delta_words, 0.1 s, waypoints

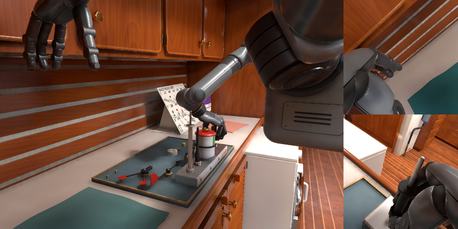R 182 297 1013, 9 95 31, 99 -4 -16, 18, tips 17 28 123, 25 63 125, 6 62 124, -14 42 56. L -182 -7 445, 0 100 1, 87 0 -50, 96, tips 17 13 122, 29 -106 123, 6 -107 125, -18 -107 121. Base. Camera 390, 0 20 98, 100 1 0

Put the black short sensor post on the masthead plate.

R right 8 near 14 ccw 1 close 15t501511498i499492498m500496499r500500500 L right 0 tipaway 0 B500500500
